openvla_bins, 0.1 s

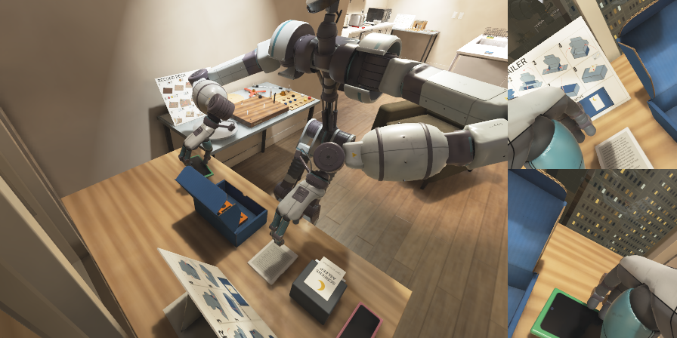R -233 -26 1009, -7 78 63, -87 26 -43, 44, tips 19 28 152, 31 96 155, 6 88 151. L 103 183 740, -5 79 62, 69 -42 59, 73, tips 22 -11 153, 30 -104 155, 6 -105 155. Base. Camera 751, 4 -79 -62

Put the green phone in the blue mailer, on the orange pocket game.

145 137 118 128 121 123 62 128 128 128 128 128 128 128 128 128 128 128 128 128 128 128 156 128 128 128 128 128 128 128 128 128 128 128 128
